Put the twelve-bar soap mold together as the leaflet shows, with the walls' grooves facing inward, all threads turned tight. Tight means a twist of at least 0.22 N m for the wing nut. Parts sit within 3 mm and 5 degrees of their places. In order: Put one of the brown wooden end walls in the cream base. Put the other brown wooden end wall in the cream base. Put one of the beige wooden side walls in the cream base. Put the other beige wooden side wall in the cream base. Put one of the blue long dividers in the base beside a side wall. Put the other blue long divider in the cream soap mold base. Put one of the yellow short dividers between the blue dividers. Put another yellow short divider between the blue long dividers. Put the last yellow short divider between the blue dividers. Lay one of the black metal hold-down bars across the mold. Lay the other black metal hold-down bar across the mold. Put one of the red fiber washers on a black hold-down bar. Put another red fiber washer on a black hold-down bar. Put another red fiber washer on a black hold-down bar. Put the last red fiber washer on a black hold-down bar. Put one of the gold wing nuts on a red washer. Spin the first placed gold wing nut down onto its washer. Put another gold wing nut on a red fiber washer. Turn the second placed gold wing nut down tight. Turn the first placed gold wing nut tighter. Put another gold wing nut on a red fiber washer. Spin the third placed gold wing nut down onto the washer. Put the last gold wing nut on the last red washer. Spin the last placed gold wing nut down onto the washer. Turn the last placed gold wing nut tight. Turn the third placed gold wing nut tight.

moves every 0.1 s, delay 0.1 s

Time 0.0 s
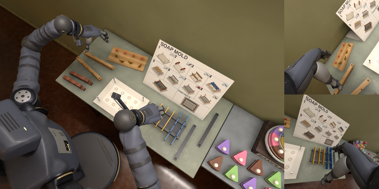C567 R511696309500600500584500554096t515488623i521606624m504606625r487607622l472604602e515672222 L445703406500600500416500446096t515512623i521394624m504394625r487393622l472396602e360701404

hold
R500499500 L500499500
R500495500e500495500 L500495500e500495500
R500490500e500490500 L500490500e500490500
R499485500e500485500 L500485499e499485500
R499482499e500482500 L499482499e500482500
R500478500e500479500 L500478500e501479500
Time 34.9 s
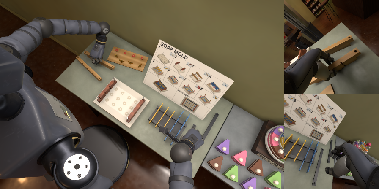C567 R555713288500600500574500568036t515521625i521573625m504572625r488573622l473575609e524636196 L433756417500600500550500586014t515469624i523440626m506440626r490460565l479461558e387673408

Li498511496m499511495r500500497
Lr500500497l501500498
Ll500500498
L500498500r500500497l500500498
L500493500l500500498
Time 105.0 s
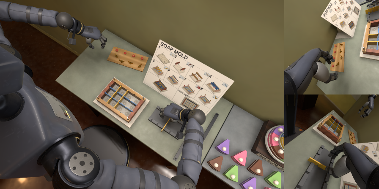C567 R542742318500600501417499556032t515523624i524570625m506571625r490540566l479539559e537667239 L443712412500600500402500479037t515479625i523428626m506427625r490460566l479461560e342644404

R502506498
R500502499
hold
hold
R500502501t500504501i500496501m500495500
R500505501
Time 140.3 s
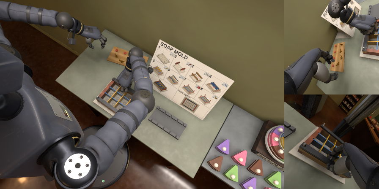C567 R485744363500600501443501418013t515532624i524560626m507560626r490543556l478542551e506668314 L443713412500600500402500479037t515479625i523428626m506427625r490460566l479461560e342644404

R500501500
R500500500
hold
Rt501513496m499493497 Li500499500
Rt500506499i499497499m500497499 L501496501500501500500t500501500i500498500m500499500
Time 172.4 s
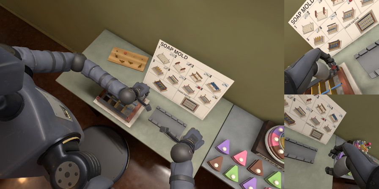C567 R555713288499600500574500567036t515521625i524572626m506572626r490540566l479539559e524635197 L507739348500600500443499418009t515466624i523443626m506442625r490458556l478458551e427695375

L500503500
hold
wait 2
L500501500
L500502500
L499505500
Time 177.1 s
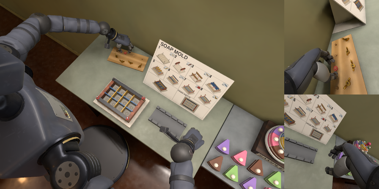C567 R555713288499600500574500567036t515521625i524572626m506572626r490540566l479539559e524635197 L477753433499600500400499494032t515477624i524431626m506430626r490460566l478461560e386669410

L500511500t500496500i500506500m500506500
L500507500t500496500i500506500m500505500
Lt500495500i500506500m500506500
L500501500t500495500i500506500m500506500
Lt500495500i500506500m500506500
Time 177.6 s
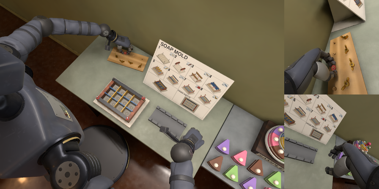C567 R555713288499600500574500567036t515521625i524572626m506572626r490540566l479539559e524635197 L477757433500600500400500495015t515470625i524440626m506439626r490460566l478461560e387672409

Lt500495500i500507500m500506500
Lt499500500i500507500m500506500
Lt500497499i499503499m500502499
Lt501492498i498503498m500502498r500500499l501500499
Lt502485496i498503498m500503498r500500497l501500497
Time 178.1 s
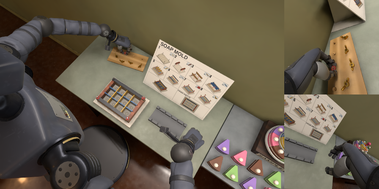C567 R555713288499600500574500567036t515521625i524572626m506572626r490540566l479539559e524635197 L477757433500600500400500495011t515470625i524446626m506444626r490460566l478461560e387672409

Lt502485496i499505498m500504498
Lt501487496m500505497r500500497
Li498507497m500506497r500500497l501500497
Li498507497
L500499500r500500497
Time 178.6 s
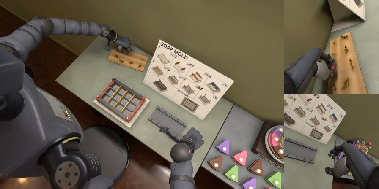C567 R555713288499600500574500567036t515521625i524572626m506572626r490540566l479539559e524635197 L477757433500600500400500495009t515467624i524444626m507443625r490460561l479461555e387672409

L500493500r500500497l500500498
L499485499
L498475494500497500500
L496469486500493500500r500499498l500499498
L494471476500488500500
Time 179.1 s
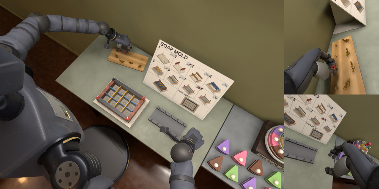C567 R555713288499600500574501567036t515521625i524572626m506572626r490540566l479539559e524635197 L476749431500600500400500492009t515467624i524444626m507443625r490460558l479461553e384669410

L492476467499484500500e475500497
L491478461499481500500r499499499l500499499e474512491
L488480455500478501500e479516489
L487482449500476500500
L487484446500475500500t502488497r500498499l500499500
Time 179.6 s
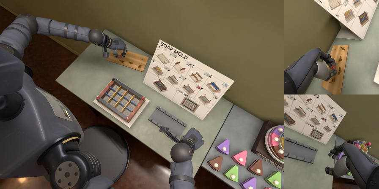C567 R555713288499600500574501567036t515521625i524572626m506572626r490540566l479539559e524635197 L471737411499600500408499460009t515467624i524444626m507443625r490459556l478459551e372669409

L488488445500475500500
L488493446500475500500
L489498451500476500500
L491504460500479500500e519529482
L493510471500485501500e516522485
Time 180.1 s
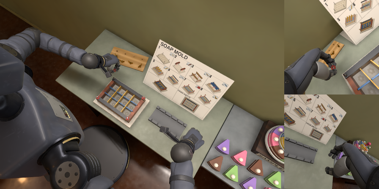C567 R555713288499600500574500567036t515521625i524572626m506572626r490540566l479539559e524635197 L465733382501600500438501422009t515467625i524444626m507443625r490457556l478458551e375685399

L496513484500492501500
L499512494
hold
hold
hold
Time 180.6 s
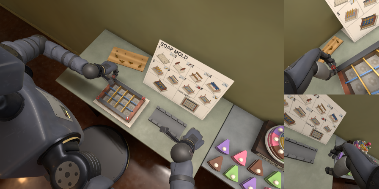C567 R555713288499600500574500567036t515521625i524572626m506572626r490540566l479539559e524635197 L464737378500600500443500418009t515467625i524444626m507443625r490457556l478458551e378689396

L500502499
L500503499
L500504499
L500503500
L500503500
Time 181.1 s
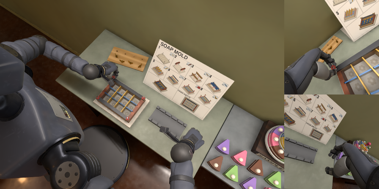C567 R555713288499600500574500567036t515521625i524572626m506572626r490540566l479539559e524635197 L464738378500600500443500418009t515467625i524444626m507443625r490457556l478458551e378690395

L500504500
hold
hold
hold
L500501500
L500503500t502488496i499505498m499505498
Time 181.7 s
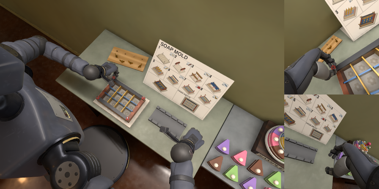C567 R555713288499600500574500567036t515521625i524572626m506572626r490540566l479539559e524635197 L464739378500600500443500418009t515467625i524444626m507443625r490457556l478458551e377690395

L500505500500501500500
L500506500
L500505501
L500504501
hold
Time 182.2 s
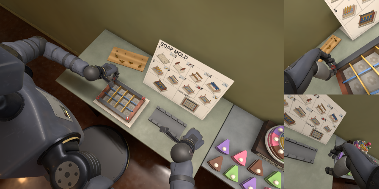C567 R555713288499600500574500567036t515521625i524572626m506572626r490540566l479539559e524635197 L464742378500600500442500418008t516467624i525444626m506443625r490457556l478458551e377690395

hold
Lt500491498i499505499m500504499
L500500500t500497499i500502499m500501499
Lt500501500i500499500m500499500
L500499500t500502500i500497500m500498500
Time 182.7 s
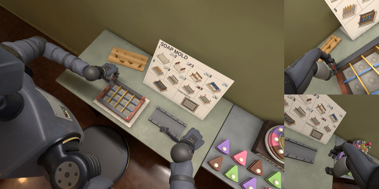C567 R555713288499600500574500567036t515521625i524572626m506572626r490540566l479539559e524635197 L464742378500600500442500418010t516468625i525444625m506442625r490457556l478458551e377690395

L500496500t500503500i500496500m500497500
L500492500t500504500i500496500m500496500
L500485500t500511500i500487500m500487500r500502504l501502502
L500479500t500508500i499487500l500501503
L500477500i499490500r500502507l501502506
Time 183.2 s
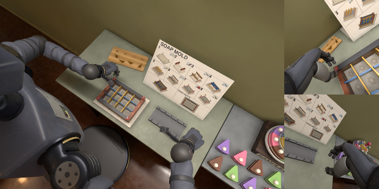C567 R555713288499600500574500567036t515521625i524572626m506572626r490540566l479539559e524635197 L464737378500600500442500418027t516475625i525434626m506434626r490458557l478459552e377690395

L500480500e504493507
L500485500r500500504l500501502
L500491500r500500502l500500502
L500496500r500500502
Lr500500502
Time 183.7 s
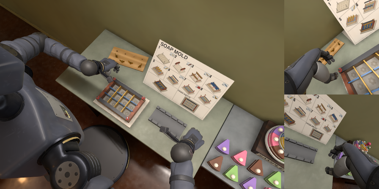C567 R555713288499600500574500567036t515521625i524572626m506572626r490540566l479539559e524635197 L464729378500600500442500418036t515479625i524428626m506428626r490459564l478461557e379687398

Ll500500502
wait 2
Lt499504501i499495501m500504498l501500500
Lt499514502i497484502m499517487
Lt500525500i496476500m499526469
Lt500528498i495473497m500524459
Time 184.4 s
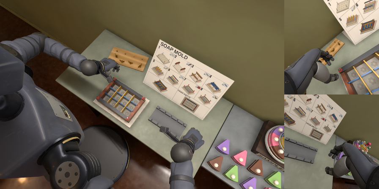C567 R555713288499600500574500567036t515521625i524572626m506572626r490540566l479539559e524635197 L464729378500600500442500418047t515491626i522413628m505445612r490459566l479461559e379687398

Lt501521497i494481496m501512467
Lm501503482
Lt500504499i497497499m501501492
Lm500500495
Lm500500496
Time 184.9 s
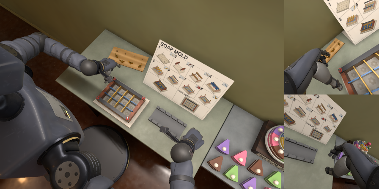C567 R555713288499600500574500567036t515521625i524572626m506572626r490540566l479539559e524635197 L464729378500600500442500418072t515512623i516394624m506457578r490459566l479461559e379687398

L500499500t500496501i500510502
L500495500t500489502i500517502
L501491502t500489501
L505490509500499500500t500487500i500511500
L508492516501498500500t500490500i500510500
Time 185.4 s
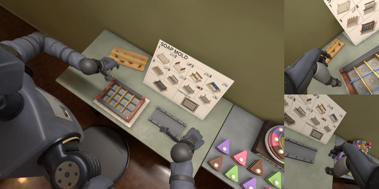C567 R555713288499600500574500567036t515521625i524572626m506572626r490540566l479539559e524635197 L464727379500600500442500418053t515502625i515410626m506457575r490459566l479461559e379687398

L513498524501497499500t500489500i500511500
L517505531501497499500t500488500i500511500
L519513536501496499500t500489500i500511500
L520519538502496499500t500490500i500505500e507498502
L520523539502496499500t500491500i500505500e509500501
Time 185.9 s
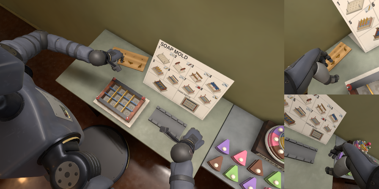C567 R555713288499600500574500567036t515521625i524572626m506572626r490540566l479539559e524635197 L472729394501600502448502415029t515485625i515426626m506457575r490459566l479461559e382685400

L519526537502496499500t500499499i500505499m500500499e511502499
L517528533502496499500t500496499i500510498m500500497r500500498l500500498e511504497
L515527528502497498500t500501500i500501500m500499500r500501501l500501500
L511524522502497499500t500496500i500502500m500499500r500501500
L508521515501498499500t500498501i500496501m500500502r500500501l500500501
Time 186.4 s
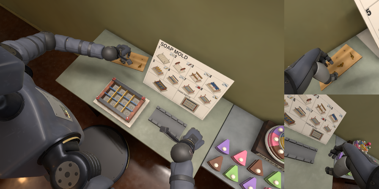C567 R555713288499600500574500567036t515521625i524572626m506572626r490540566l479539559e524635197 L481743412502600505453505412020t515479624i516432625m506457573r490460565l479461559e388686399

L504516508t500497500i500501500m500500501
L501512503t500499500i499498500
L500506501
hold
hold
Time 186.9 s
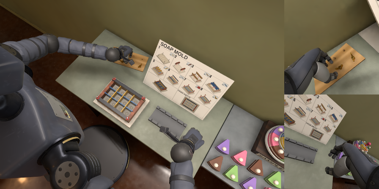C567 R555713288499600500574500567036t515521625i524572626m506572626r490540566l479539559e524635197 L483749415503600506454506411019t515477624i515430625m506456574r490460566l479461559e390688397

L500503500t500496500i500504500
L500507501t500495500
L500513501i500505500
L500515502t500496500i500505500
L500513502501500500500t499496500i500505500
L500508501i500505500
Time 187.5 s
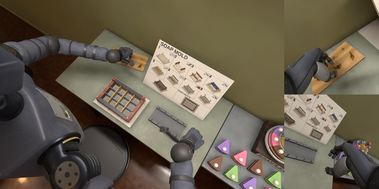C567 R555713288499600500574500567036t515521625i524572626m506572626r490540566l479539559e524635197 L483755416503600506454506411011t515471624i515436625m506457574r490460566l479461559e391690395

L500504500t500496500i501505500
Lt500496500i500505500
Lt500496500i500505500
Lt500496500i500505500
Lt500496500i501505500
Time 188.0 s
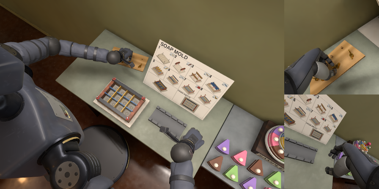C567 R555713288499600500574500567036t515521625i524572626m506572626r490540566l479539559e524635197 L483756416503600506454507411002t515466624i516442626m506457574r490460566l479461559e391691395

Lt500496500i501506500
Lt500496500
Lt500499499i500502499
Lt501495498i501506498m500500499
Lt501490496i502510496m500500497r500500497l500500497
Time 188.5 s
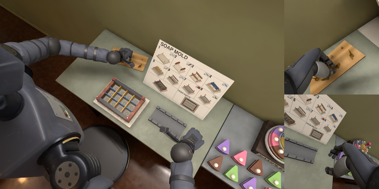C567 R555713288499600500574500567036t515521625i524572626m506572626r490540566l479539559e524635197 L483756416503600506454507411000t515463625i516447626m506456574r490460566l479461559e391691395

Lt501488496i502511496l501500497
Lm500500497
L500499500m500500497r500500497l501499498
L500493499m500500497l501499498
L500487497500501500500t502489497m500500497r500500497l500500498
